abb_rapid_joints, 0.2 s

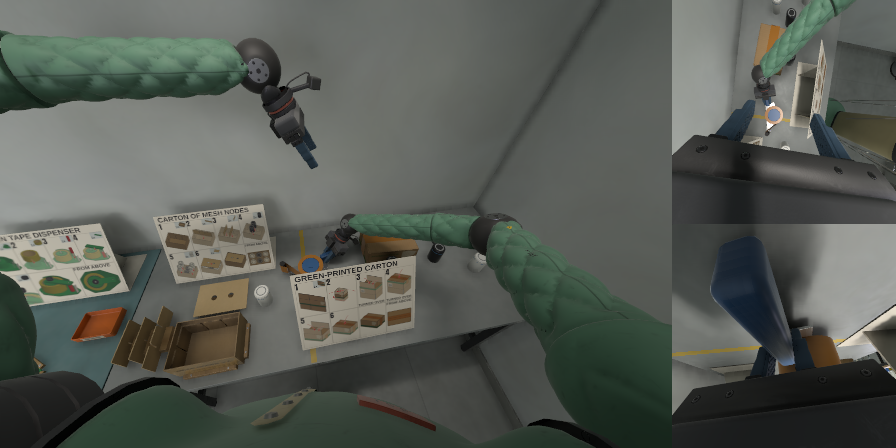R joints 64 18 -104 73 111 -50 -83, 716 107 814, -31 50 -81, -85 -53 -1, 22. L joints 110 53 -102 122 107 -62 -12, 659 116 1370, 8 -42 -90, -98 -19 0, 78. Torso joints 915. Base. Camera 146 10 1673, 67 6 -74, 9 -100 0
T_ROB_R: MoveAbsJ [64.0,18.0,-103.8,73.1,111.2,-49.9,-82.7], vmax, fine, tool0;
T_ROB_R: g_MoveTo 21.9;
T_ROB_L: MoveAbsJ [110.0,52.7,-101.6,122.5,107.0,-62.4,-12.0], vmax, fine, tool0;
T_ROB_L: g_MoveTo 77.6;
Set_torso [915.2];
Set_base [0.0,0.0,0.0];

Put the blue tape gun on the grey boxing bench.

T_ROB_R: MoveAbsJ [63.6,18.0,-103.4,72.6,111.7,-50.3,-83.4], vmax, fine, tool0;
T_ROB_R: g_MoveTo 0.0;
T_ROB_L: MoveAbsJ [110.0,52.6,-101.7,122.4,107.0,-62.4,-12.0], vmax, fine, tool0;
Set_base [-0.1,0.0,0.0];
